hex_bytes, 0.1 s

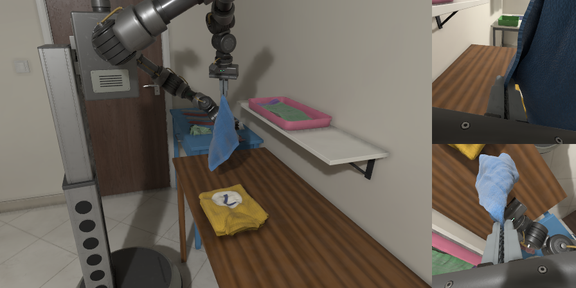R 35 248 1155, 3 98 20, -97 -2 24, 3. L 92 447 1169, 40 22 -89, -91 18 -37, 3. Base. Camera 699, 0 38 93, 100 -1 0

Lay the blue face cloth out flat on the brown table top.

80080180A80981078AF7580A7EA7C480A7D180FF85800800800
